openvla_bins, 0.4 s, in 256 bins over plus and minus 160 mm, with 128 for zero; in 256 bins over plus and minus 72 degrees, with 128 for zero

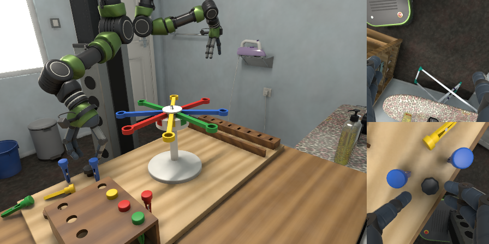R -283 95 691, 1 97 24, -98 -4 19, 46, tips 0 -32 145, 12 31 146, -12 31 147. L 174 -382 1313, 3 91 40, 51 -36 78, 126, tips 0 75 145, 12 -74 147, -12 -74 147. Base. Camera 449, -3 -91 -41

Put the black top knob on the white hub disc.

128 134 130 128 128 128 94 128 128 128 128 128 128 128 128 128 128 128 128 128 128 128 255 128 128 128 128 128 128 128 128 128 128 128 128
